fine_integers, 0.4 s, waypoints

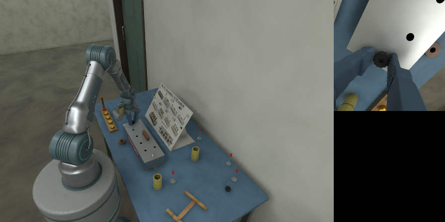R 395 397 88, 0 0 -100, -95 -30 0, 29. Base. Camera 87 -681 1009, 39 70 -60, 88 -47 1
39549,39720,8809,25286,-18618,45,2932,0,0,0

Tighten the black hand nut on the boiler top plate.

39762,40966,8809,14933,-27669,-57,0,14,-77,0
